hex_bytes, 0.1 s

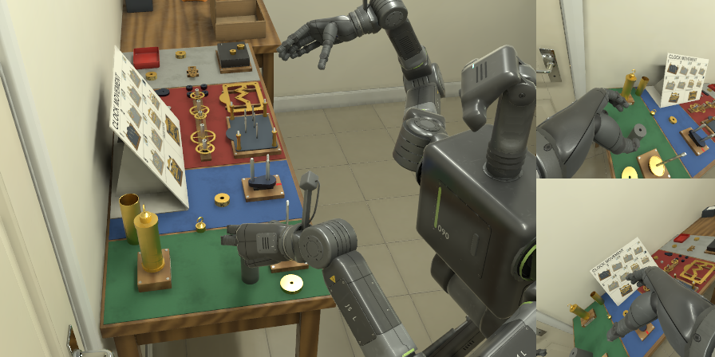R 74 602 1233, -57 51 -64, -74 2 68, 96, tips 15 -12 123, 21 106 124, 4 106 125, -13 107 122, -28 104 102. L -27 770 835, -8 63 77, 99 -1 11, 64, tips 15 -8 124, 23 -87 126, 6 -87 125, -10 -40 66, -21 -39 60. Base. Camera 969, 0 61 79, 100 0 0

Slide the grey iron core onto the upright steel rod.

8008008008008008000008008008008008008008008008008008008008008008007C87F38A37EC7FF80B6CE80087C8008007D48008007E580D80080081880080081A800800800
